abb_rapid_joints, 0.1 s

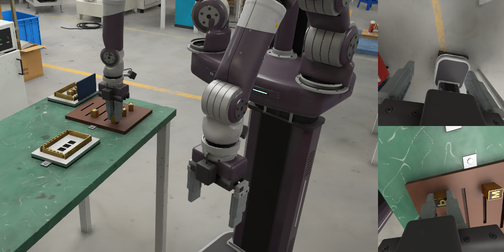R joints 55 36 48 92 -1 4 -71, 236 -443 840, 0 0 -100, 29 -96 0, 21. L joints 2 37 21 90 0 32 -2, 484 204 967, 0 0 -100, 0 -100 0, 94. Torso joints 799. Base. Camera 980 567 1459, -66 -59 -46, -68 73 5
T_ROB_R: MoveAbsJ [55.3,36.0,48.3,91.8,-1.4,3.9,-70.9], vmax, fine, tool0;
T_ROB_R: g_MoveTo 21.2;
T_ROB_L: MoveAbsJ [2.2,37.5,20.7,89.8,0.0,32.0,-2.2], vmax, fine, tool0;
T_ROB_L: g_MoveTo 94.0;
Set_torso [799.1];
Set_base [0.0,0.0,0.0];

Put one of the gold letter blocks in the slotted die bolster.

T_ROB_R: MoveAbsJ [55.2,34.6,48.1,92.8,-1.4,4.4,-70.8], vmax, fine, tool0;
T_ROB_R: g_MoveTo 0.2;
T_ROB_L: MoveAbsJ [2.3,37.5,20.8,89.8,0.0,32.0,-2.3], vmax, fine, tool0;
